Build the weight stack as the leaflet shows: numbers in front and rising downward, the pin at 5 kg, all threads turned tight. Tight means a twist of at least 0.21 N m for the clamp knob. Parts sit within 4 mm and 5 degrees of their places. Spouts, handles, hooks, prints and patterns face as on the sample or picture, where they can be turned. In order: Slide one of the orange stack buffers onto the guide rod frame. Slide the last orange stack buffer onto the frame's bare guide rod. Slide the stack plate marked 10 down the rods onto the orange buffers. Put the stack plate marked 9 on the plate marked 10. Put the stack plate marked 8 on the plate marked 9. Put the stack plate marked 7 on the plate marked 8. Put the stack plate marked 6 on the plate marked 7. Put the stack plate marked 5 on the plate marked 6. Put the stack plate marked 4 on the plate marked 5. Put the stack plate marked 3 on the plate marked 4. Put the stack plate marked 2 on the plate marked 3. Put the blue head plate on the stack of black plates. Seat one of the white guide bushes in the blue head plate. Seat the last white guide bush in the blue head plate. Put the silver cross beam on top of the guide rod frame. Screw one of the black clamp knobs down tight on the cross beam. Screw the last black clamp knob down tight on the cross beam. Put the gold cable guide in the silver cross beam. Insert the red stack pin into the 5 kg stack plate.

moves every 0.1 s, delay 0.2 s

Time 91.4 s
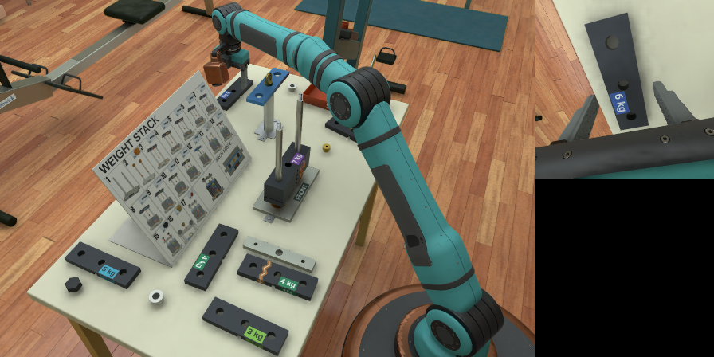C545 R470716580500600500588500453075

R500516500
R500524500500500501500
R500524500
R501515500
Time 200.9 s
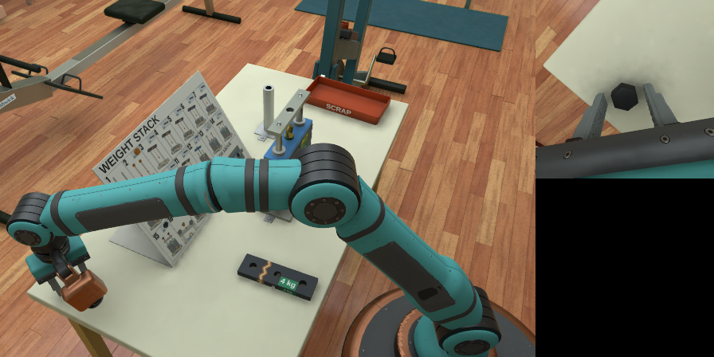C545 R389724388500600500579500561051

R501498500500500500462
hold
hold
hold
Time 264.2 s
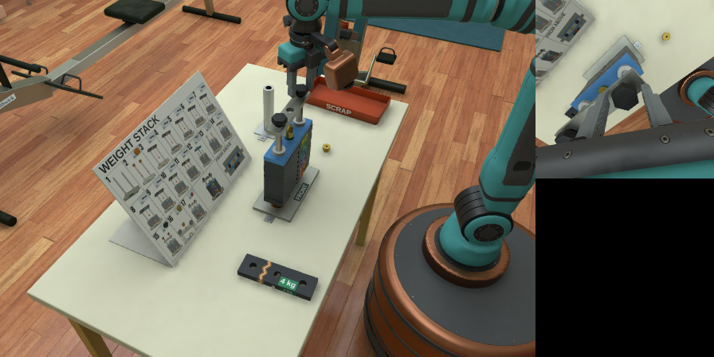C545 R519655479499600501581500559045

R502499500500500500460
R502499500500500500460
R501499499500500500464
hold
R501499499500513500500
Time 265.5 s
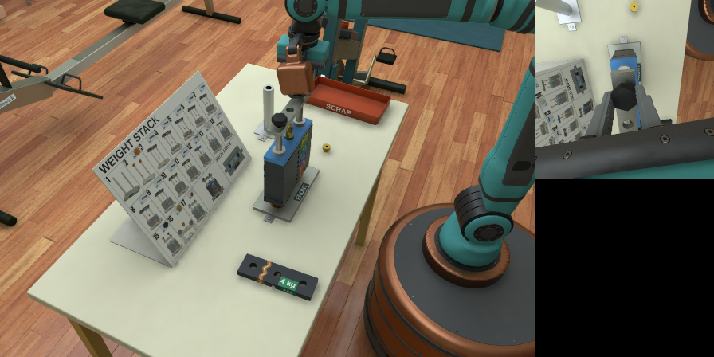C545 R519655479500600501591500459029

R501498499499571502500
R501498499500571502500
R501498499500570502500
R501498499500570502500
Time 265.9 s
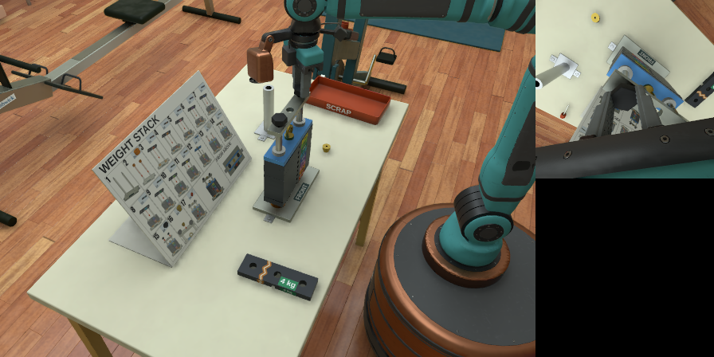C545 R519655479501600500521500402029

R501498499500570502500
R501498499501571502500
R501498499501571502500
R501498499501571502500
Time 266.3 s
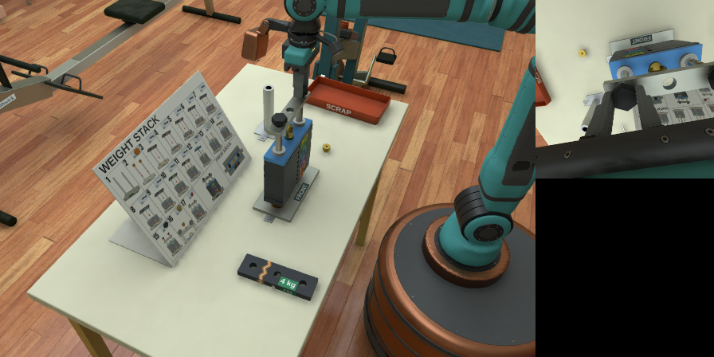C545 R519655479501600500451500413029

R501498500501570502500
R501498500501570501500
R501498500501571501500
R501498500501571501500
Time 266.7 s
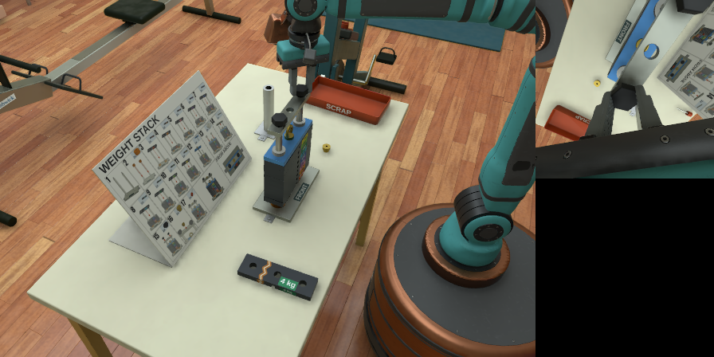C545 R519655479500600500401500489030

R501498499501571501500
R501498499500570501500
R501498499500570501500
R501498499500564501500
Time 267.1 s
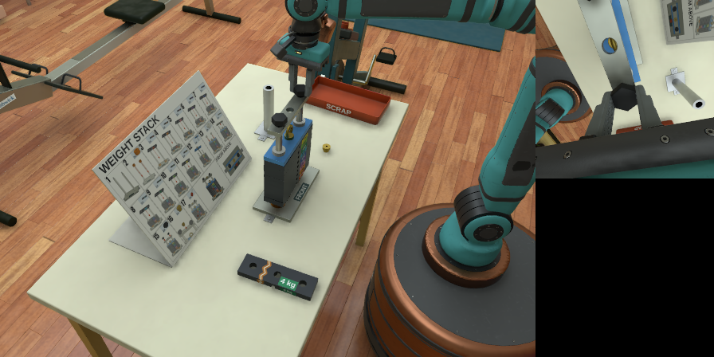C545 R519655479500600500419500558029

R501498500500554501500
R501498499500537501500
R501498499500520501500
hold
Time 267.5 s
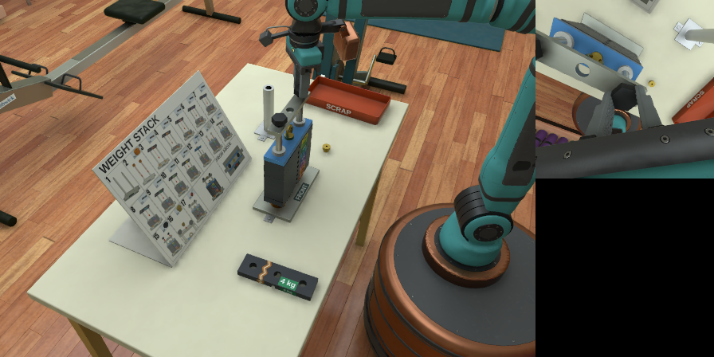C545 R519655479500600500483500598029

hold
hold
R501498499500500500515
hold
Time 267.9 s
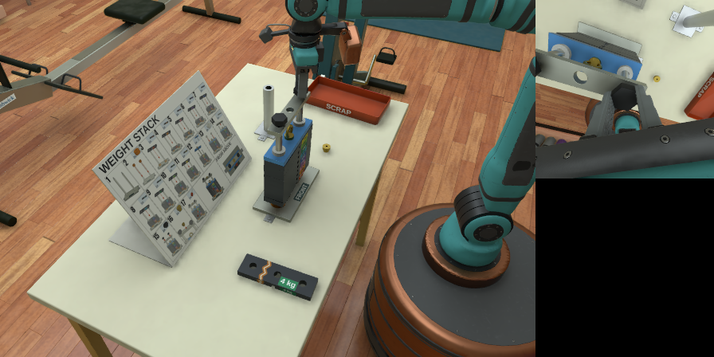C545 R519655479500600500489500599029

hold
hold
R502498500501496501500
R502498500501477501500
R501499500501454500500
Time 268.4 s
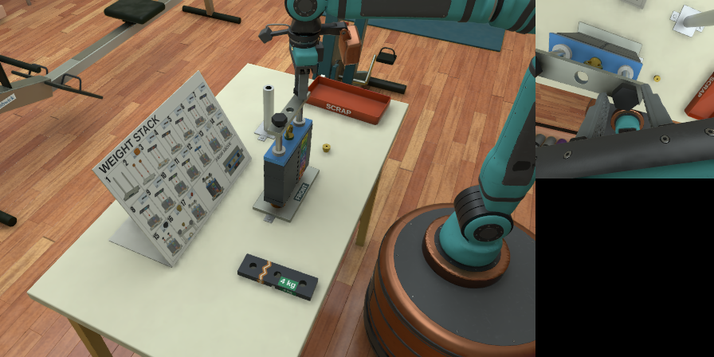C545 R519655479500600500489500599044

R501499500500437500500
R501499500500431500500
R502498499501430500500
R502498499501429500500
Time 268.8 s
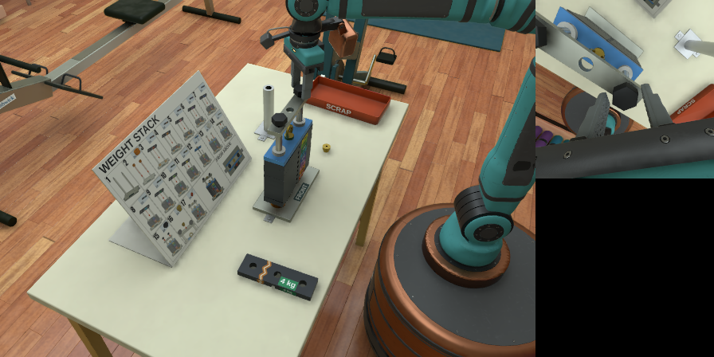C545 R519655479499600500450499587045

R501499499501429500500
R501499500501429500500
R501499500501429500500
R502499499501429500500
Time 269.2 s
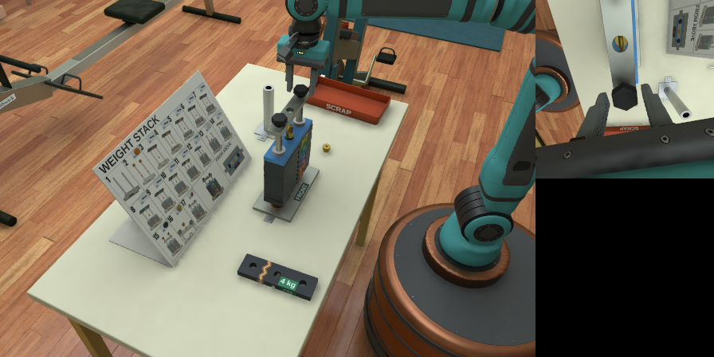C545 R519655479500600500401500511045

R502499499500430500500
R502499500500430500500
R501498500500430500500
R501498500500429500500
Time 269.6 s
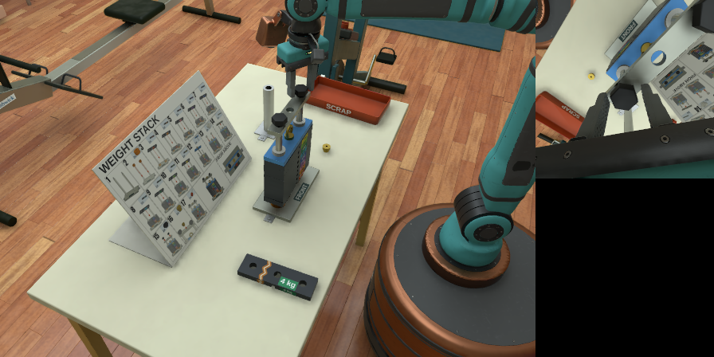C545 R519655479500600501419500441045

R501498499500429500500
R502499500500429500500
R502499500500430500500
R501499500500430500500
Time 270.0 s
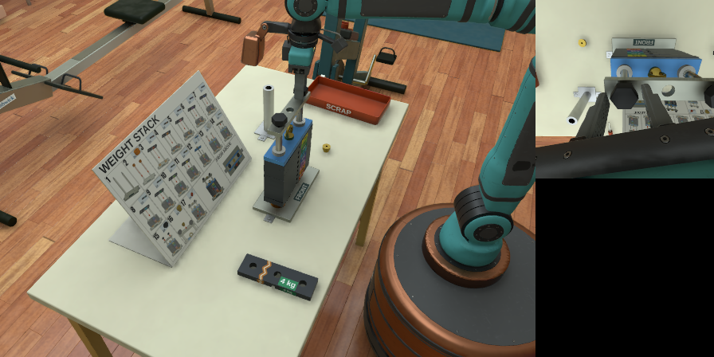C545 R519655479500600500500500400045

R501499499500430500500
R501499499501429500500
R502499499501429500500
R501498500501429500500
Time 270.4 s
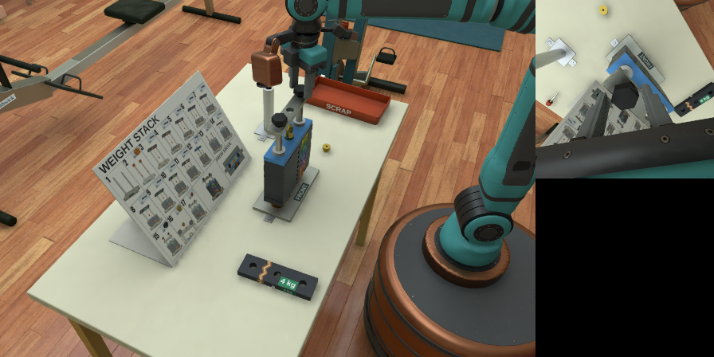C545 R519655479499600500574501433045

R501498500500429499500
R501499500500431499500
R501499499500441499500
R502499499500454500500
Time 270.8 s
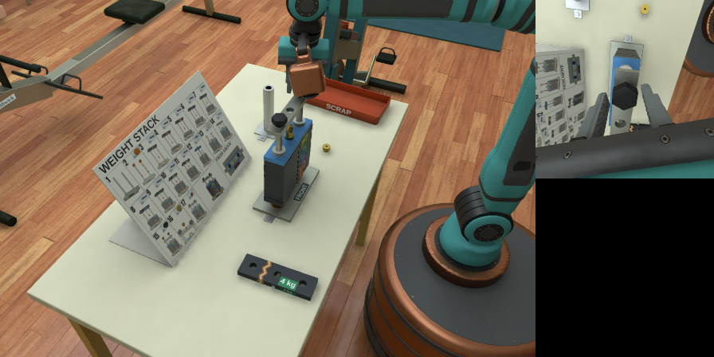C545 R519655479499600500599501510045

R501498499500473500500
R501499500500487500460
R501499500501496500460
R502499500501499500462
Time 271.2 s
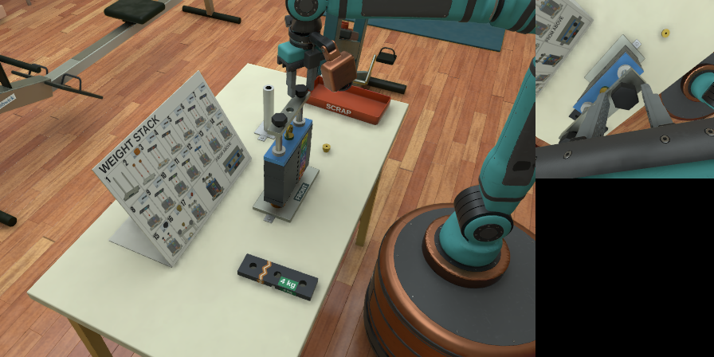C545 R519655479499600500583501556044

hold
R501499499500505500500
R501499499500524500500
R501499499500546500500
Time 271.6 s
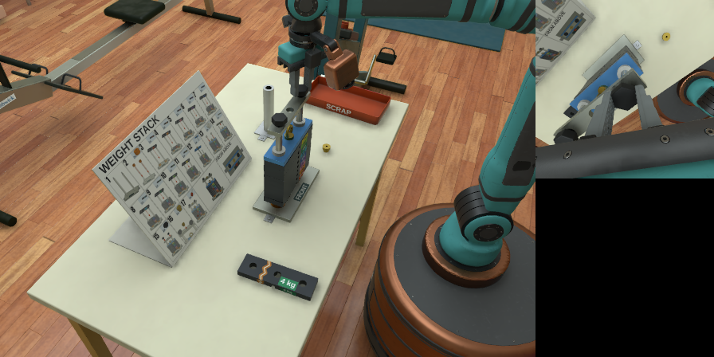C545 R519655479499600500580500559029

R501499499500563500500
R501499499500569501500
R501499499500571501500
R501499499499571501500
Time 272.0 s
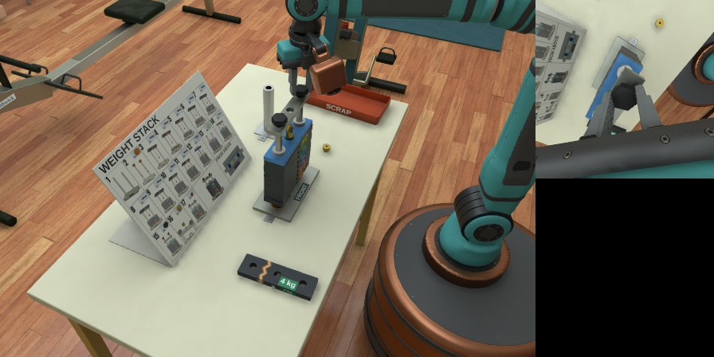C545 R519655479499600500599500511029

R501498499499571501500
R501498499499571501500
R501498499499571501500
R501498499499571501500
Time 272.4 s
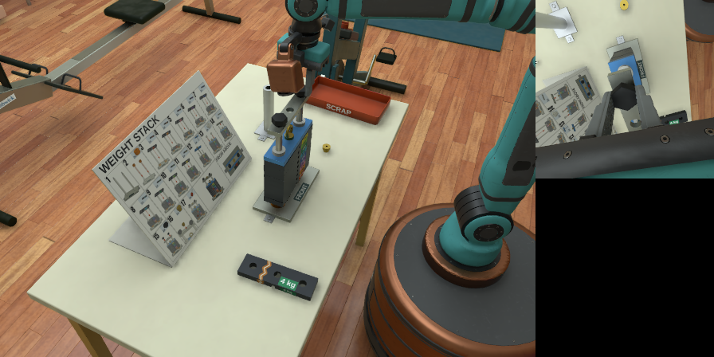C545 R519655479500600501575500434029

R501498499499571502500
R501498499500571502500
R501498499500571502500
R501498499500571502500
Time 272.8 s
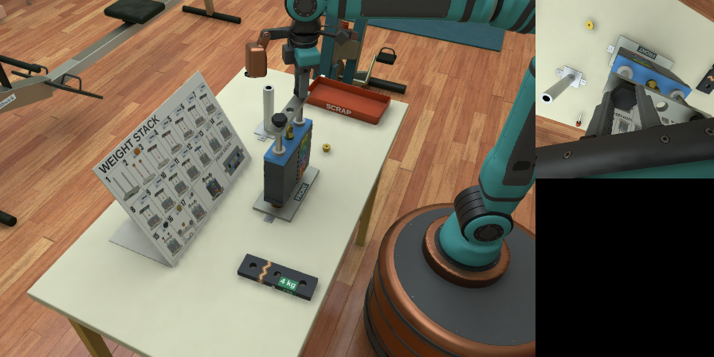C545 R519655479500600500511500401029

R501498499500570502500
R501498499500570502500
R501498500500570502500
R501498500500571502500
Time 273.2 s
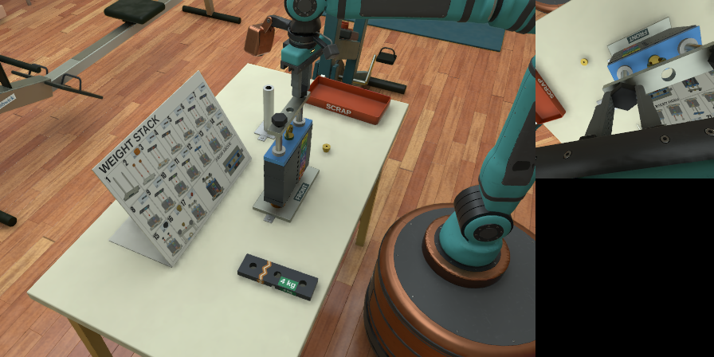C545 R519655479501600500433500426029

R501498500500571502500
R501498500500571502500
R501498499500571501500
R501498499500571501500
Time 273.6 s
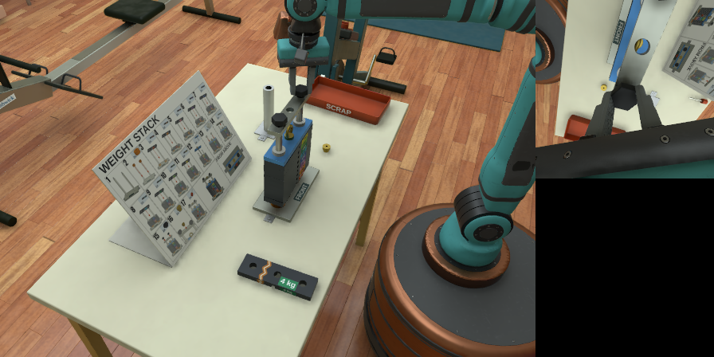C545 R519655479500600500400500499029

R501498499501571501500
R501498500501568501500
R501498500501559501500
R501498500501546501500
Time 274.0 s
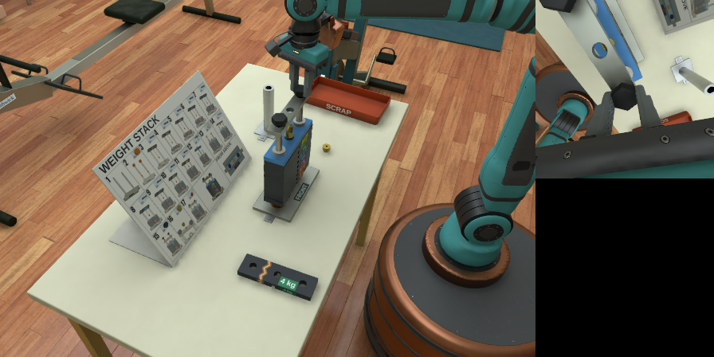C545 R519655479500600500433500574029

R501498500501528501500
hold
R501498499501504501500
hold
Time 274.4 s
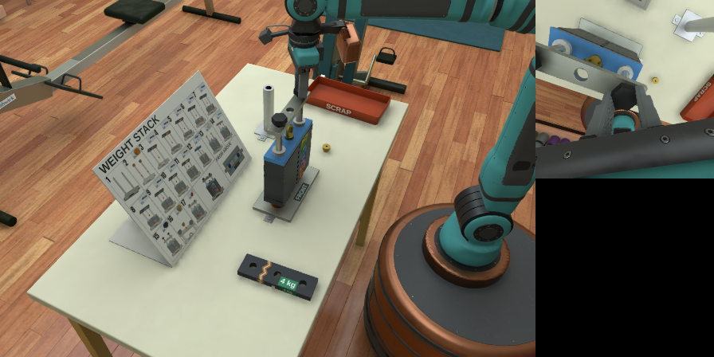C545 R519655479500600500488500599029

hold
R501498499501500501515
hold
hold
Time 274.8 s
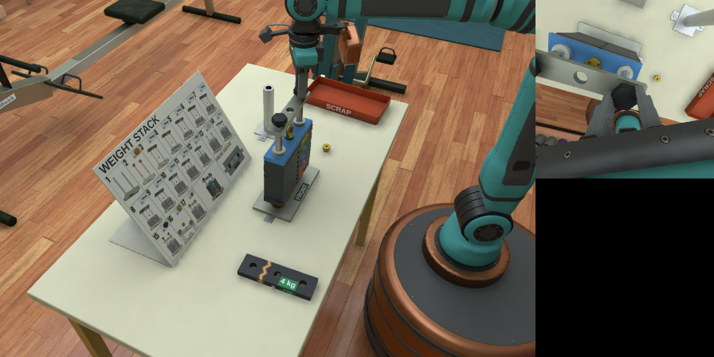C545 R519655479500600500490500599029

hold
R502499500500496500500
R502498500500478500500
R502498500501456500500
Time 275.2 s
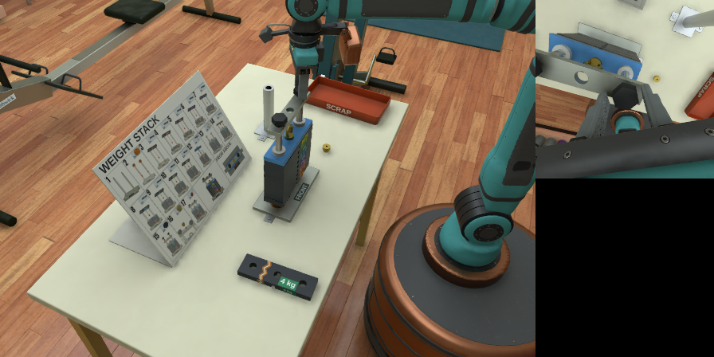C545 R519655479499600500490500599044

R501498500501440500500
R501499499501434500500
R501499499501433500500
R501499499501433500500
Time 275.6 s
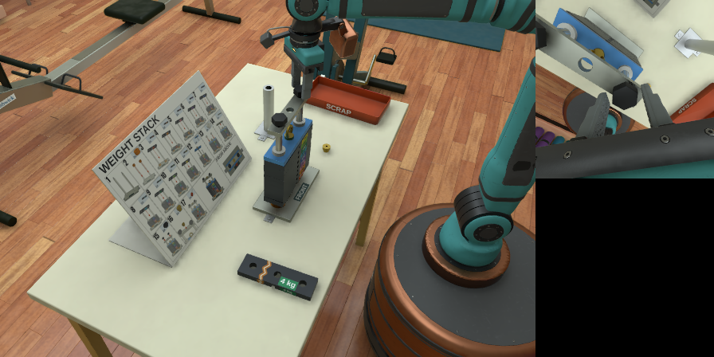C545 R519655479499600500452499588044

R502499500501433500500
R501499500501433500500
R501499500500433500500
R501498500500433500500
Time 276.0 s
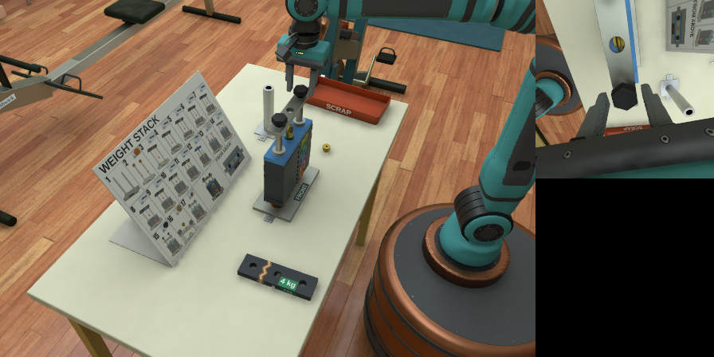C545 R519655479499600500404499527044

R502498500500433500500
R502498499501433500500
R502499499501433500500
R501499499501433500500
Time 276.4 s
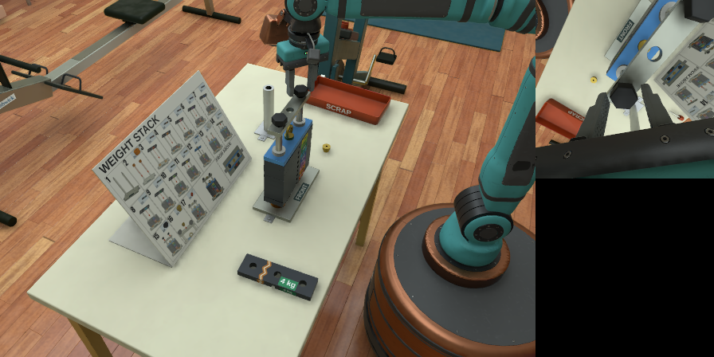C545 R519655479500600500413500450044

R501499500500433500500
R501499500500433500500
R502499500500433500500
R502498500500433500500
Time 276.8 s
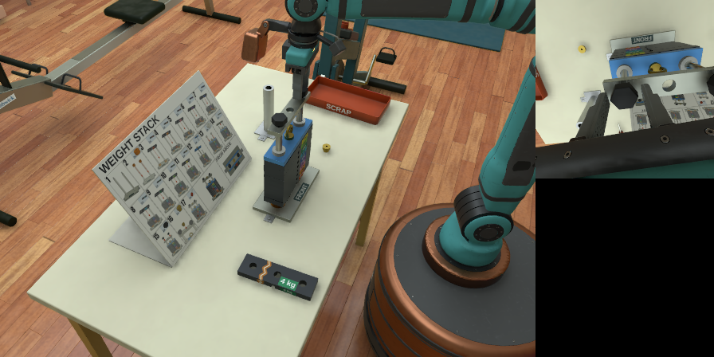C545 R519655479500600501475501403044

R502498499500433500500
R501498499500435500500
R501499499500443500500
R501499500500455500500
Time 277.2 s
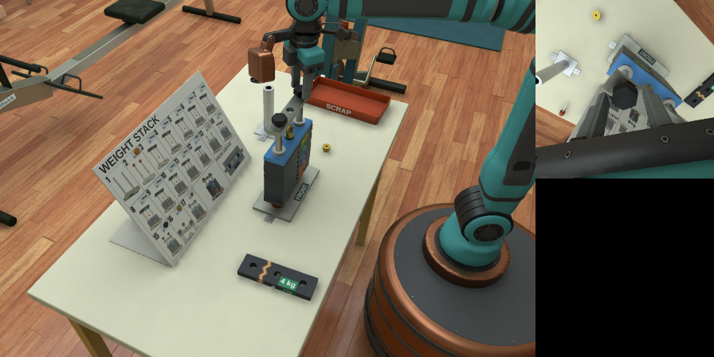C545 R519655479499600500552501414044

R501499500500473500500
R501499500500487500500
hold
hold
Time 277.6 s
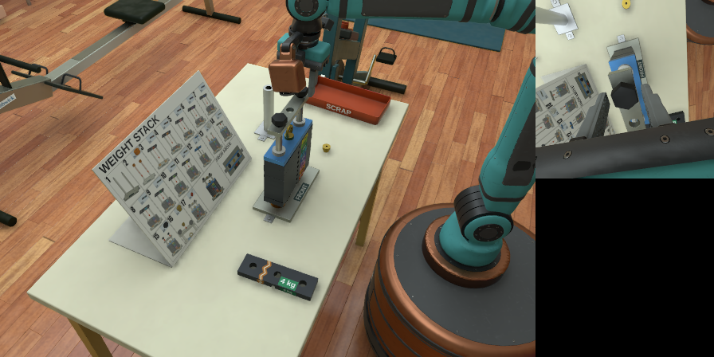C545 R519655479499600500590501457044

hold
R502498499500501500460
R502498499500500500460
R502499499500500500460
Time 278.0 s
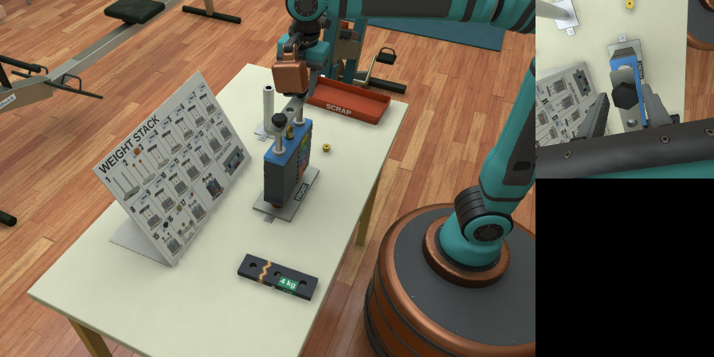C545 R519655479499600500591501460044

hold
R501499500500513500500
R501499500500534500500
R501499500500555500500
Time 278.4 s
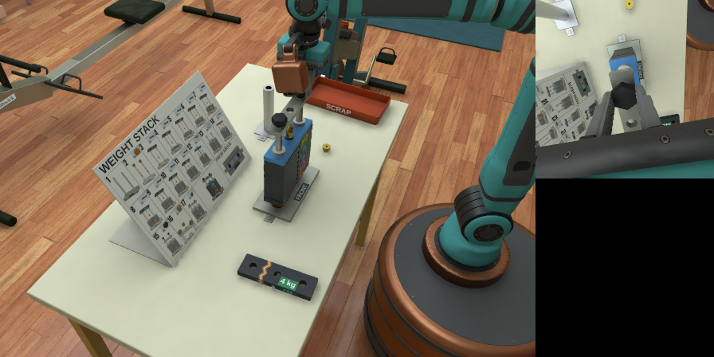C545 R519655479499600500591501459029

R501499499500566500500
R501499499500569501500
R501498499499569501500
R501498499499569501500
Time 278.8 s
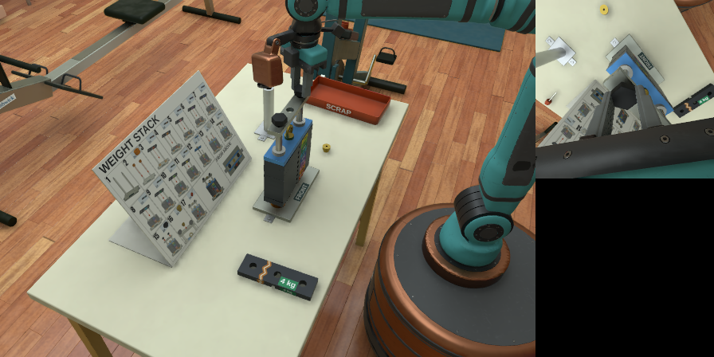C545 R519655479500600500551501414029

R501498499499569501500
R501498499499569501500
R501498499499570501500
R501498499499570501500
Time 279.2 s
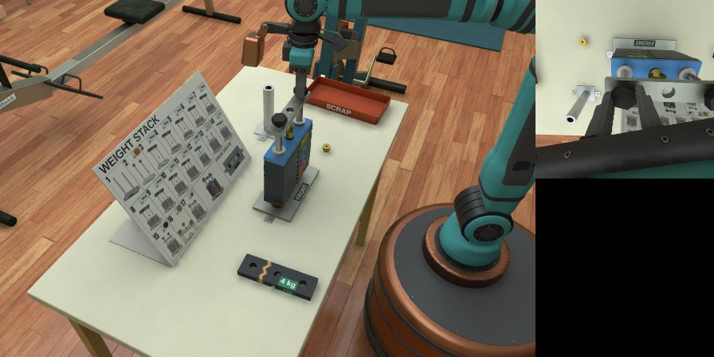C545 R519655479500600501472501404029

R501498499499570502500
R501498499500569502500
R501498499500569502500
R501498499500569502500
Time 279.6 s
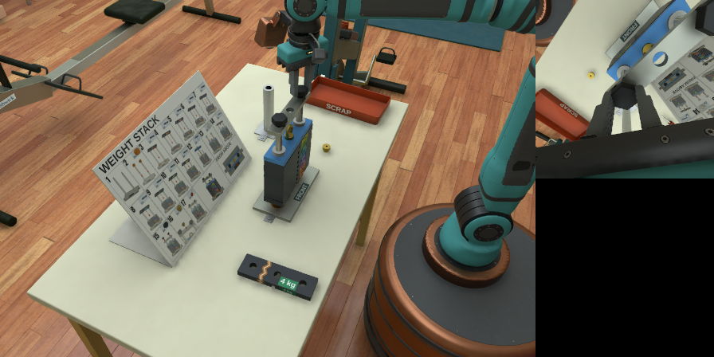C545 R519655479500600500406501465029

R501498499500570502500
R501498499500570502500
R501498499500570502500
R501498499500563502500
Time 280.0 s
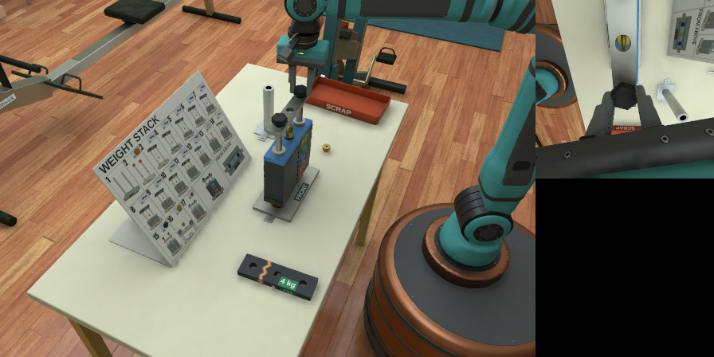C545 R519655479501600500411500545029

R501498499500553502500
R501498499500537502500
hold
hold
